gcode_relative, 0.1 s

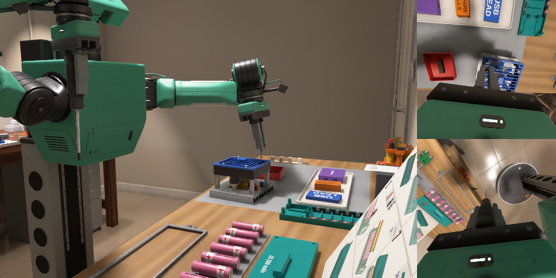R 333 -327 304, -1 0 -100, -95 32 1, 29. L 570 116 139, 21 -2 -98, -9 -100 0, 8. Base. Camera 877 -852 309, -43 89 -15, 90 44 -1

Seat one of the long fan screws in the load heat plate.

T1 G91 G1 X0.0 Y0.0 Z0.0 A0.0 B0.0 C0.0 S0.0
T2 G91 G1 X4.5 Y0.6 Z-0.1 A0.0 B0.0 C0.0 S0.0
